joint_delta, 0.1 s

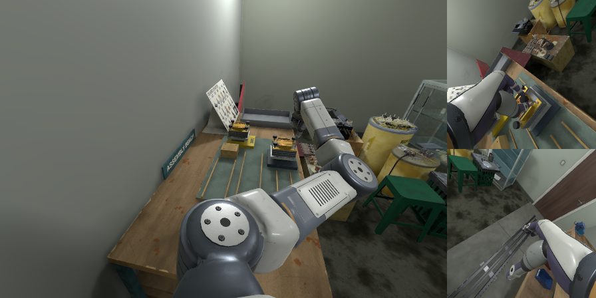R joints 97 15 -73 83 -120 94 -117, 625 1 273, 0 0 -100, 100 0 0, 96, tips 15 -12 123, 21 106 124, 4 106 125, -13 107 122, -28 104 102. L joints 80 23 69 66 -55 -73 -35, 477 772 175, -9 10 -99, -62 -79 -3, 6, tips 15 -31 125, 16 -60 126, 7 -45 64, -10 -43 56, -22 -42 51. Torso joints 668. Base. Head 83 31. Camera 61 89 552, 10 85 -52, 99 -12 0

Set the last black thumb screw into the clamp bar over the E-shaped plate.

L498500502501502501499494t501486496i502515495m500500500r500500500l501500500 B500500500
